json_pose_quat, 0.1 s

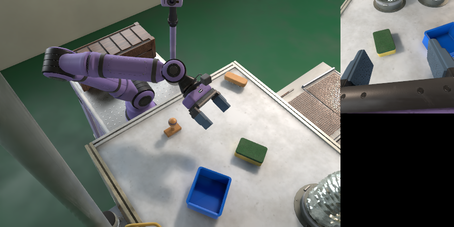R 722 -52 157, 92 17 -34, 24 -96 15, 91. Camera 1043 -454 856, -48 34 -81, 59 81 -1
{"arm": {"position": [0.722, -0.052, 0.157], "rotation": [0.008, -0.807, -0.140, -0.574], "gripper": 0.091}}

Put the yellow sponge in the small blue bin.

{"arm": {"position": [0.762, -0.020, 0.139], "rotation": [0.042, -0.860, -0.173, -0.479]}}
